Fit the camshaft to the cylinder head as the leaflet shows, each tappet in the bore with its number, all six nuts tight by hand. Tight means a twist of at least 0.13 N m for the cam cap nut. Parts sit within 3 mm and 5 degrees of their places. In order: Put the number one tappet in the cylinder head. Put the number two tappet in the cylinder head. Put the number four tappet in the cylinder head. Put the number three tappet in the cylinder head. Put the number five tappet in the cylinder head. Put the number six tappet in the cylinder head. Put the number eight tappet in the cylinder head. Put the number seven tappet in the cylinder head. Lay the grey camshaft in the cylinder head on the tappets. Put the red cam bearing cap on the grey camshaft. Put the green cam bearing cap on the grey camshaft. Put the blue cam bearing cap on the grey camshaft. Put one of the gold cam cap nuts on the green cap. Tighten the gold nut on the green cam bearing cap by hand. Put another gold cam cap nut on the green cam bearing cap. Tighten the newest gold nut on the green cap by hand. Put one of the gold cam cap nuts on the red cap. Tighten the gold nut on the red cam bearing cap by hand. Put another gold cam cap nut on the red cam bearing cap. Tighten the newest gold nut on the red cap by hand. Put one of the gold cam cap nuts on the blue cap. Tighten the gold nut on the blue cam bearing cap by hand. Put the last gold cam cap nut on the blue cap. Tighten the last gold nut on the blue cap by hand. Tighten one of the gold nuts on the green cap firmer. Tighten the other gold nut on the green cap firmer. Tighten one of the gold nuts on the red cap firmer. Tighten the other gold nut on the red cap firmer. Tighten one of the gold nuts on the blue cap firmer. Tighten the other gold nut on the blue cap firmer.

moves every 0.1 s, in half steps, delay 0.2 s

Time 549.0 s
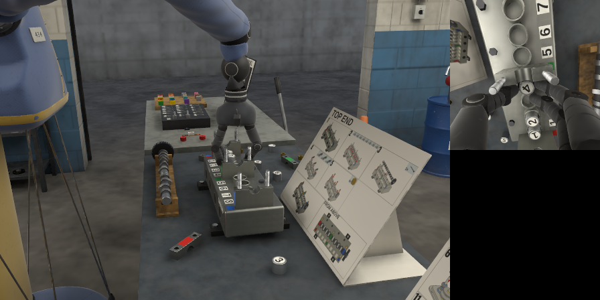C518 R505598521500600500400500505025t500476676i515528679m485519676e460468432

R498440502
R496414500m500503501
R500398488e473450479
R503402468500498500500e467452475
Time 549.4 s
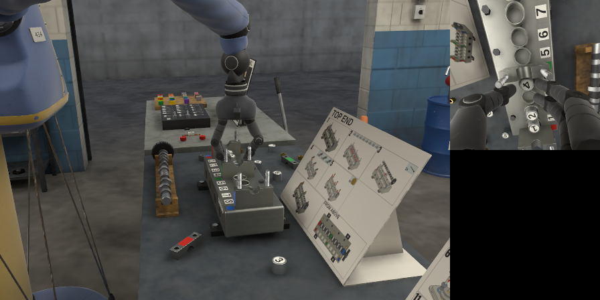C518 R505592521500600500400500505034t500471676i515528678m485528678e459465431

R512426442500494500500m500499500e459468459
R519462413500492502500e456492449
R523490397498492502500e456508445
R525500393498492500500e456512447
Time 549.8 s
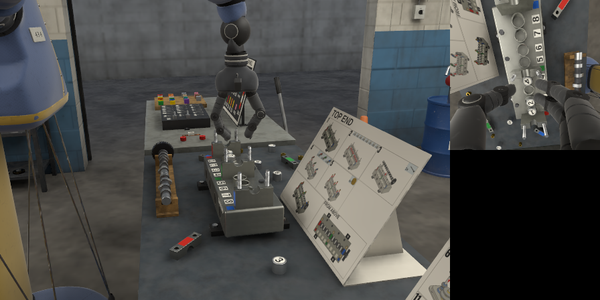C518 R506573514501600500400501504036t500471676i515528678m485529678e452455425

R523502393498492500500e456516449
R521502393498492500500e457516451
R521504393498492498500e459518455
R523504393498492498500e463516461
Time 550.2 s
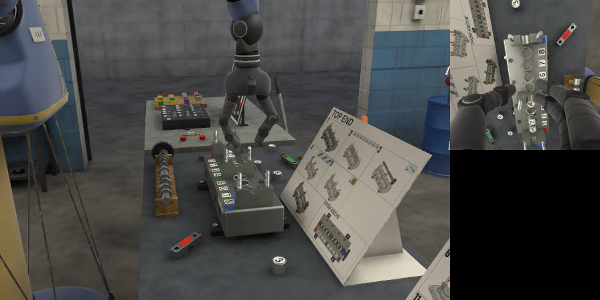C518 R512573491500600500400500497035t500471676i515528678m485528678e442457413

R523504393498494500500e467514467
R523506395498494500500e469512471
R523512397498492498500e473514475
R523522397498492498500
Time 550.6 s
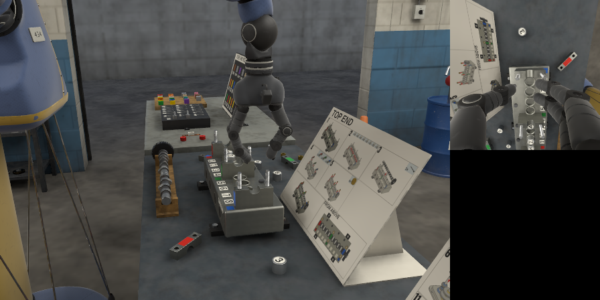C518 R517574468499600500400499492035t500471676i515528678m485528678e433460404

R521538405498492498500
R518558415498494500500
R514578432498496500500
R511590450500496498500e510538500
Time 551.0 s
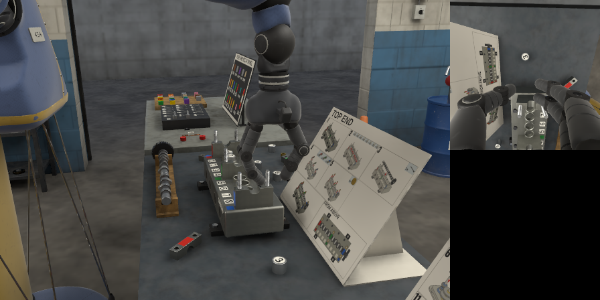C518 R522580446500600500401500486035t500471676i515528678m485528678e428463399

R505590470
R502580486e510550500
R498566496498500498500e512554502
R496546500
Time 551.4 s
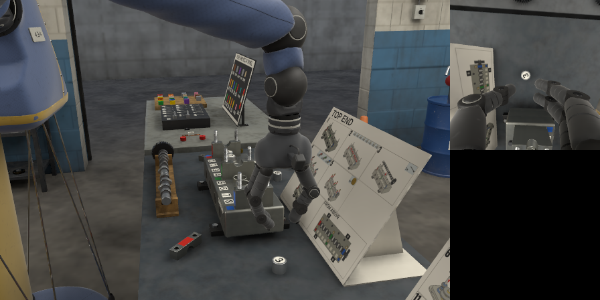C518 R525598434499600501401499483035t500471676i515529678m485528678e430471399

R496524504
R498508504
R498498504
hold
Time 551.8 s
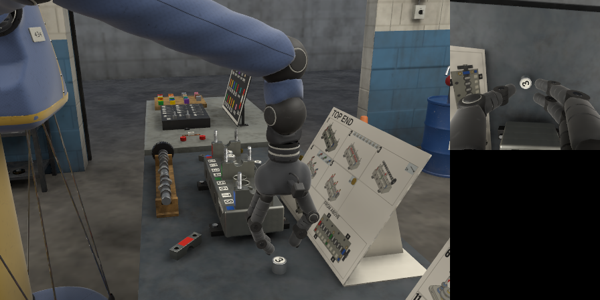C518 R525609433499600500401499483035t500471676i515529678m485528678e431478399

hold
hold
R500510502
R500524502
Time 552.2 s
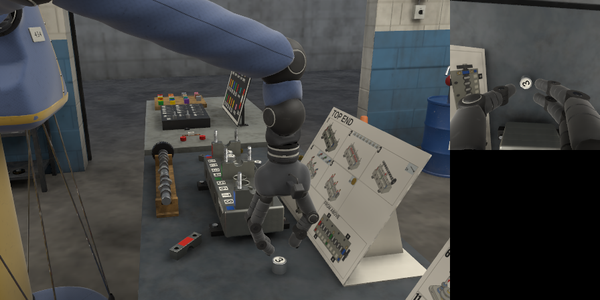C518 R525609434500600500401500483035t500471676i515529678m485528678e431478399

R500536502
R498536502
R498530502
R498520502
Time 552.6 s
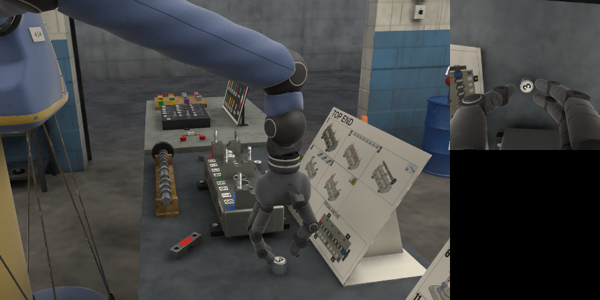C518 R526616434499600500401499483035t500471676i515529678m485528678e433480400

R498508502
hold
hold
Rt500503500i500496500m500495500
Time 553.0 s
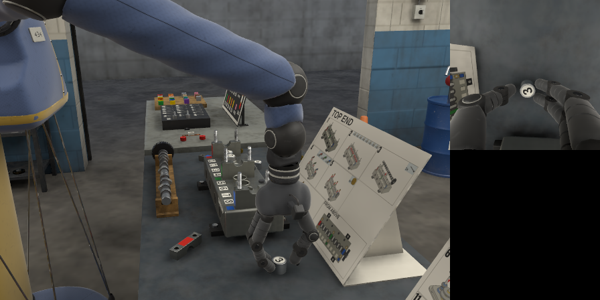C518 R526620434500600500401500483035t500471676i515529678m485528678e434483401

Rt500504500i500495500
Rt500504500i500495500m500495500
Rt500504500i500495500m500495500
Rt500504500i500495500m500495500
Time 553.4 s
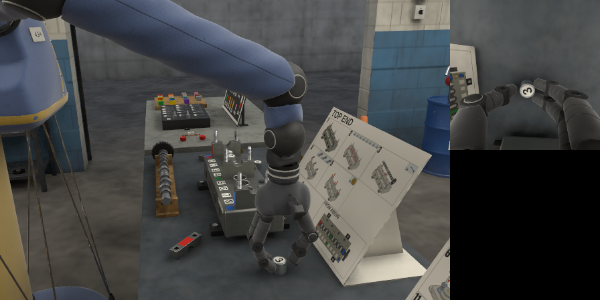C518 R526620434500600500401500483029t500474676i515525678m485524678e434483401

Rt500504500i500495500
Rt500501500i500499500m500499500
Rt500504498i500496498m500496498
Rt500508497i500493497m500493497
Rt500510496i500492497m500492497
R498492502t500510497
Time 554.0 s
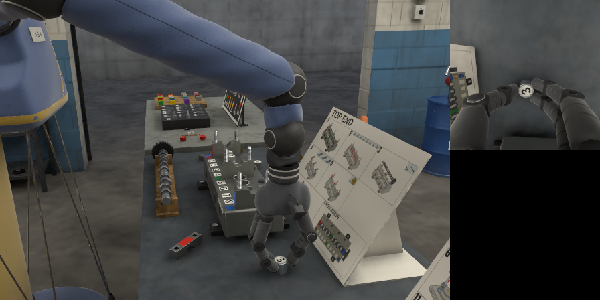C518 R526620434500600500401500483021t500477676i515521678m485520678e434483401

R496474502
R496452502
R498424502m500492498
R498402504e488464494
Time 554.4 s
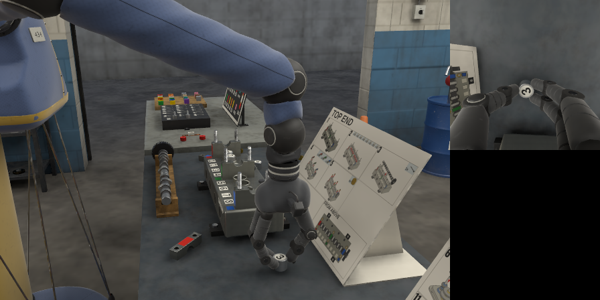C518 R525617434500600500401500483020t500478676i515520678m485520678e433482400

R496390512e486458494
R493388522e488460496
R489394540e498462504
R486402556e504462510
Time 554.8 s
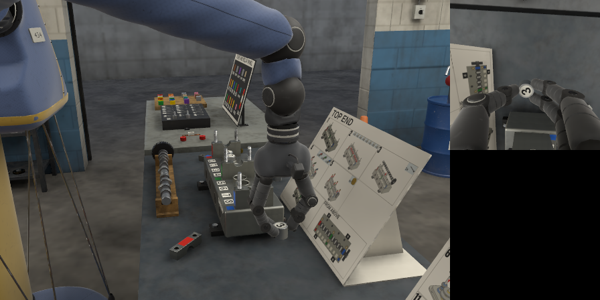C518 R525597435501600500401501483020t500478676i515520678m485519678e429475398

R482418575
R479432589
R477450601
R475462607e529468529
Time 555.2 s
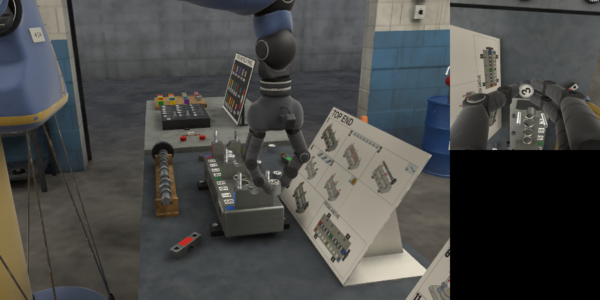C518 R522579448501600500401501483020t500478676i515520678m485519678e427467398

R471474611e533456537
R471476611e535462539
R473480611e537478539
R473482609e537484539
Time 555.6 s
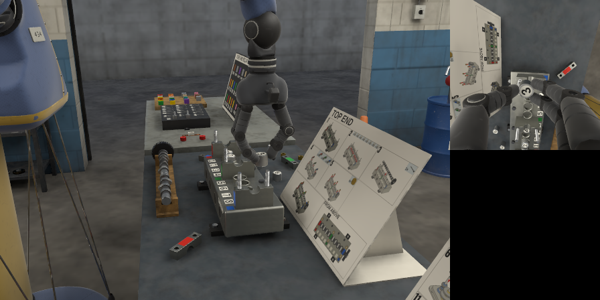C518 R517572470500600499401500483020t500478676i515520678m485519678e433460404

R473482609e539488541
R473480611e541488545
R473482611e543490549
R471488611e542470559
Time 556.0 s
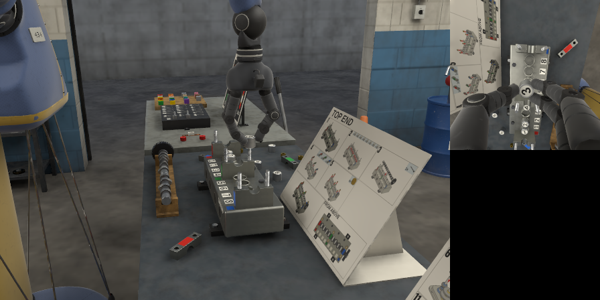C518 R512569492500600499401500483020t500478676i515520678m485519678e441455413

R473502607e542464565
R475514599e542482561
R480528581e539510547
R486540560e533522533
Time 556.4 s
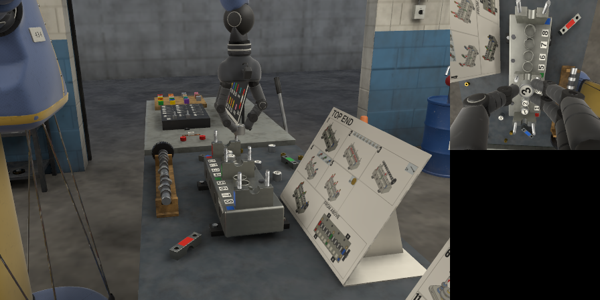C518 R507568515500600499401500483020t500478676i515520678m485519678e450448426

R489552542e529528525
R489556532e525534519
R493560522e522548509
R494558514e518556501
